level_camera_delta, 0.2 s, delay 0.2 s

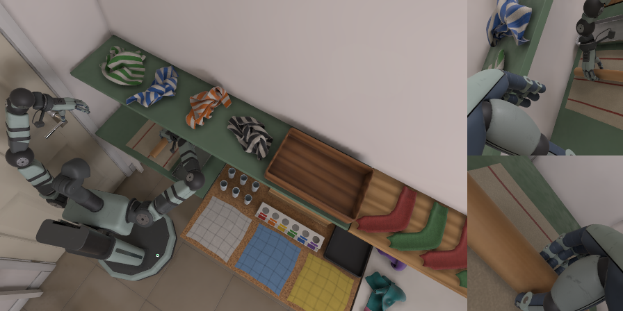R -314 1395 743, -18 98 11, -83 -22 52, 38, tips 12 14 105, 17 64 105, 3 65 105, -11 64 102. L -598 969 616, -4 100 7, -87 0 -50, 81, tips 13 10 103, 18 -89 104, 3 -90 105, -11 -90 102. Base. Camera 1431, 5 91 42, 100 -6 0

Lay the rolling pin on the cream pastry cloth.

R500508500500500500485t501524494i501487498m500494499r500496499 L500500500500500500500 B500500500
